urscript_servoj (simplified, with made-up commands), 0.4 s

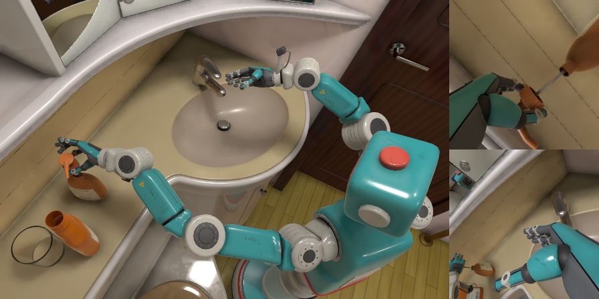R joints 125 -10 -82 35 -58 46 -90, 439 187 1113, -15 98 -11, 88 8 -46, 63, tips 10 -8 81, 14 69 82, 3 70 83, -8 70 80, -19 69 68. L joints 136 72 -112 53 38 -48 -28, 366 592 1030, -13 95 -30, -99 -13 0, 32, tips 15 -13 83, 14 -46 84, 3 -65 82, -9 -76 78, -22 -75 63. Torso joints 226. Camera 6 412 1630, 44 -24 -87, -31 -94 10
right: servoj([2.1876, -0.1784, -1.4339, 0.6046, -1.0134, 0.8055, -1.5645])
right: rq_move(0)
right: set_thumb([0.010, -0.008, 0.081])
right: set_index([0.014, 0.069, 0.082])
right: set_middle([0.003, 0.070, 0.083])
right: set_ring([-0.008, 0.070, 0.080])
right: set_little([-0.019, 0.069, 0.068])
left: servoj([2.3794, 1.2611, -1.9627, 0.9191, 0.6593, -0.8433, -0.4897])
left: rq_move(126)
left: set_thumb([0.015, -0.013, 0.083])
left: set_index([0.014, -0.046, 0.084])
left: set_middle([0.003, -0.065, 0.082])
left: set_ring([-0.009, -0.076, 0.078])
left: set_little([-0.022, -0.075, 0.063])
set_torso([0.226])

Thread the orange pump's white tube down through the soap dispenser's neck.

right: servoj([2.1858, -0.1762, -1.4347, 0.6081, -1.0140, 0.8037, -1.5638])
left: servoj([2.3119, 1.3393, -2.0246, 1.0338, 0.5660, -0.8084, -0.3033])
left: rq_move(187)
left: set_thumb([0.015, -0.022, 0.082])
left: set_index([0.014, -0.038, 0.082])
left: set_ring([-0.009, -0.075, 0.078])
